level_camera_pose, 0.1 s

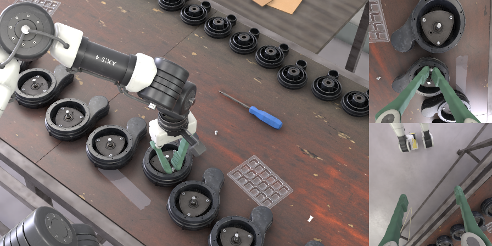R -129 1046 416, 0 100 0, -12 0 99, 124. L 6 1192 872, 0 100 0, -89 -1 -46, 7. Camera 1241, 2 77 64, 100 -3 0
R468762354500600500488500599124 L501798468500600500411499454007

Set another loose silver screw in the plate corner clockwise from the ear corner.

L501798468500600500411500454008
